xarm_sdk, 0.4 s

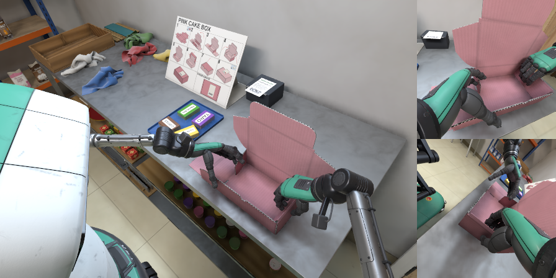R 508 -108 843, 0 1 -100, -9 100 1, 16, tips 16 34 122, 21 66 125, 4 65 124, -12 69 121, -27 63 109. L 481 92 868, 1 -70 -71, -100 0 -1, 96, tips 15 15 122, 21 -104 123, 10 -109 123, -14 -102 121, -28 -103 103. Base. Camera 137 -258 1510, 45 55 -71, 70 -70 -10
right.set_servo_cartesian([508.0, -107.9, 842.8, 179.2, 0.3, -174.6])
right.set_gripper_position(140)
right.move_thumb(15.7, 34.4, 122.4)
right.move_index(20.9, 65.7, 124.8)
right.move_middle(4.3, 64.8, 124.2)
right.move_ring(-12.4, 68.7, 121.0)
right.move_little(-27.1, 63.5, 109.4)
left.set_servo_cartesian([481.3, 92.4, 868.4, -179.4, -44.7, -90.4])
left.set_gripper_position(850)
left.move_thumb(15.3, 14.6, 122.1)
left.move_index(21.4, -104.0, 123.3)
left.move_middle(10.4, -109.3, 122.8)
left.move_ring(-13.8, -101.6, 121.0)
left.move_little(-28.0, -103.4, 102.6)
base.move(0.0, 0.0, 0.0)

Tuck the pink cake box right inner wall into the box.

right.set_servo_cartesian([509.0, -110.0, 824.3, 179.5, 0.0, -174.6])
right.set_gripper_position(0)
right.move_thumb(17.0, 48.0, 118.3)
right.move_index(20.6, 54.8, 122.4)
right.move_middle(3.9, 61.2, 123.1)
right.move_ring(-12.4, 67.7, 121.0)
right.move_little(-27.1, 62.5, 109.4)
left.set_servo_cartesian([476.7, 81.8, 915.5, -179.2, -46.3, -93.3])
left.move_thumb(15.2, 10.9, 123.0)
left.move_index(21.2, -104.8, 124.1)
left.move_middle(4.2, -104.6, 124.8)
left.move_ring(-12.4, -101.9, 121.0)
left.move_little(-27.7, -101.7, 103.9)
base.move(0.1, 0.0, 0.0)
